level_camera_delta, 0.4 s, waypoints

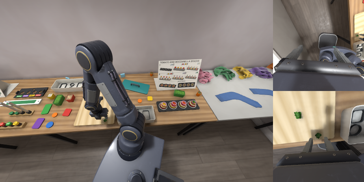R -257 686 272, 1 100 0, 100 -1 2, 40. L -434 275 -207, 0 100 0, 34 0 94, 110. Base. Head -70 52. Camera 1524, 0 79 62, 100 0 0

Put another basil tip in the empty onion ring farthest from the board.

R497522498501501501500 L500500500 B500500500 E501500
